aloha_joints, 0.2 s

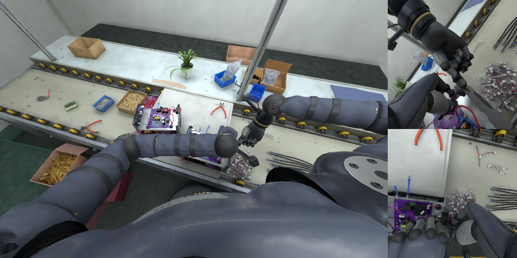R joints 62 82 -90 127 91 -68 101, 290 -250 201, -43 72 -55, 24 -49 -84, 0, tips 11 43 122, 19 52 126, 6 44 68, -10 42 60, -21 40 55. L joints 51 -8 -93 103 17 -88 56, 320 -208 183, 9 9 -99, -69 72 0, 0, tips 13 -39 125, 19 -54 126, 6 -45 63, -10 -43 56, -22 -42 51. Torso joints 760. Base. Head -13 60. Camera 115 -15 730, 49 -11 -86, -23 -97 0
[0.893, -0.146, -1.616, 1.791, 0.304, -1.531, 0.986, 0.00, 0.013, -0.039, 0.125, 0.019, -0.054, 0.126, 0.006, -0.045, 0.063, -0.010, -0.043, 0.056, -0.022, -0.042, 0.051, 1.080, 1.429, -1.563, 2.208, 1.588, -1.183, 1.771, 0.00, 0.011, 0.043, 0.122, 0.019, 0.052, 0.126, 0.006, 0.044, 0.068, -0.010, 0.042, 0.060, -0.021, 0.040, 0.055, 0.760, 0.000, 0.000, 0.000, -0.229, 1.041]

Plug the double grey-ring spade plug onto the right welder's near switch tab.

[0.892, -0.146, -1.616, 1.791, 0.307, -1.525, 0.985, 0.00, 0.016, -0.052, 0.120, 0.019, -0.041, 0.121, 0.006, -0.045, 0.064, -0.011, -0.042, 0.056, -0.022, -0.042, 0.051, 1.079, 1.430, -1.563, 2.208, 1.588, -1.180, 1.770, 0.00, 0.013, 0.044, 0.122, 0.019, 0.051, 0.126, 0.006, 0.044, 0.067, -0.010, 0.042, 0.060, -0.021, 0.040, 0.054, 0.760, 0.000, 0.000, 0.000, -0.228, 1.041]
